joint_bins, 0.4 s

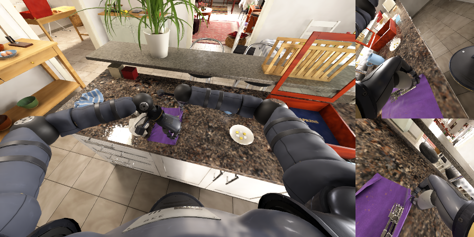R joints 70 25 -82 96 35 -88 85, 594 -80 47, 1 -1 -100, 96 -26 1, 0, tips 15 39 124, 17 53 124, 7 45 62, -11 43 56, -22 42 51. L joints 72 32 -86 107 95 -58 -37, 406 -10 48, 0 -1 -100, 26 97 -1, 0, tips 14 -39 125, 17 -51 126, 6 -45 63, -10 -43 56, -22 -42 51. Torso joints 751. Base. Head -6 52. Camera 125 -7 546, 62 -6 -78, -10 -100 0

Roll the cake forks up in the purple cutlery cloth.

130 123 125 122 129 130 130 0 128 128 128 128 128 128 128 128 128 128 128 128 128 128 128 126 132 129 127 130 127 122 0 128 128 128 128 128 128 128 128 128 128 128 128 128 128 128 128 128 128 128 128 128
